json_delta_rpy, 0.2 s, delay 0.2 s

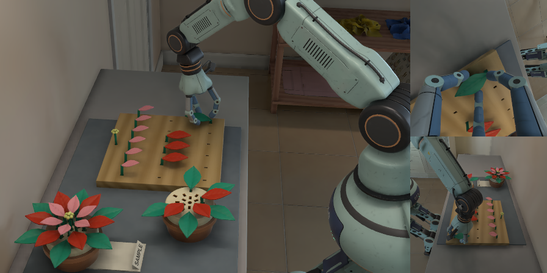R 406 -353 60, -22 3 -97, -49 86 14, 40, tips 0 -28 146, 21 12 147, -27 16 147. Base. Camera 318 1021 976, 5 -81 -59, -100 -7 2

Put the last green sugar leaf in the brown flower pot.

{"arm": {"position": {"x": 0.2, "y": 0.1, "z": 0.6}, "grip": 0.18}}
